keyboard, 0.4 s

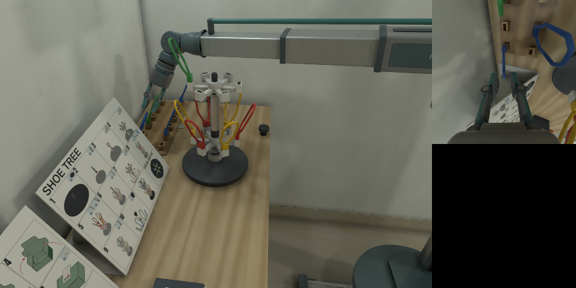R -230 570 1017, -42 88 -20, 91 40 -13, 24. Base. Camera 749, 0 59 81, 100 1 0

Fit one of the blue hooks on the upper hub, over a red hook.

> a9 f20 s4 x1
